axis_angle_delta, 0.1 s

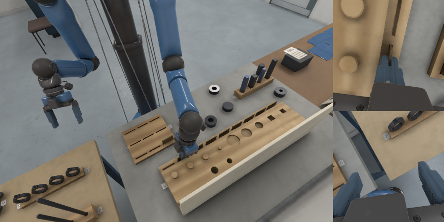R 415 -261 205, 50 0 -87, 0 -100 0, 94. L 585 187 50, 6 -17 -98, -94 -34 0, 3. Base. Camera 886 148 760, -62 0 -79, 15 98 -11

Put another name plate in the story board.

right position: 0.0 0.0 0.0
left position: 0.0 0.0 -0.1; gripper: 1.8
base: 0.0 0.0 0.0
